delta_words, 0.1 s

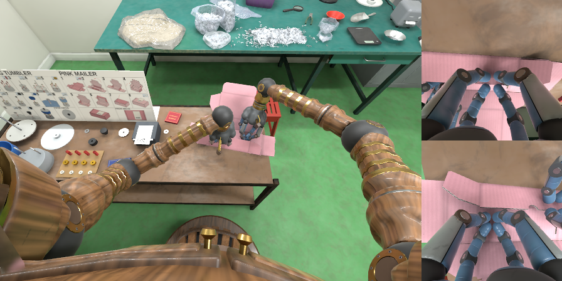R 190 834 532, -21 91 -35, -63 14 77, 12, tips 0 -17 179, 16 0 179, 1 15 178, -13 -1 177. L 55 809 511, 4 96 28, -79 20 -57, 20, tips 0 19 178, 17 1 178, -3 -20 179, -22 -3 179. Base. Camera 856, 0 85 52, 100 0 0

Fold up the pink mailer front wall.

R right 0 tipaway 0 open 3t500500500i500500500m498502501r491501504 L down 1 away 1 open 1t500501500i506499503m505501500r503507499 B500500500
